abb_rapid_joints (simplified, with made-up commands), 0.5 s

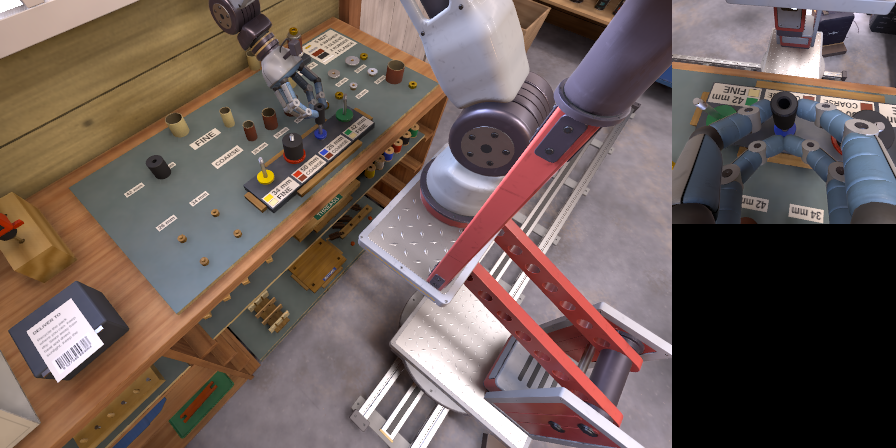R joints -7 41 103 -1 82 -91, 662 44 930, -71 -12 -70, -16 99 0, 18, tips 19 -16 147, 18 18 147, -18 5 143, -18 -6 143. Torso joints 408. Base. Camera 228 465 1444, 32 -38 -87, -75 -66 1
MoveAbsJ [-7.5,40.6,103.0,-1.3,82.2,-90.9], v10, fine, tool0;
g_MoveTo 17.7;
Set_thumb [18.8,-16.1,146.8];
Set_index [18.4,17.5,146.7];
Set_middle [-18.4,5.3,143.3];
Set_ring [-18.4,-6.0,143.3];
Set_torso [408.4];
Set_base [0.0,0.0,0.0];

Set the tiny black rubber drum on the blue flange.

MoveAbsJ [-7.5,44.3,102.9,-1.3,78.7,-90.8], v80, fine, tool0;
g_MoveTo 2.1;
Set_thumb [18.7,-1.0,140.7];
Set_index [18.4,-4.2,137.9];
Set_middle [-18.4,-5.6,137.5];
Set_ring [-18.4,4.8,138.2];
